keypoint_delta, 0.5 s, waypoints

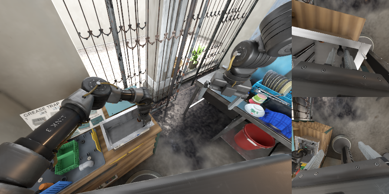R 301 339 279, 0 100 0, 89 0 -45, 110. L -13 682 364, 0 100 0, 51 0 -86, 27. Base. Camera 800, 0 74 67, 100 0 0

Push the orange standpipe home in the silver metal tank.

R500500500 L441442460519500491481500508 B500500500
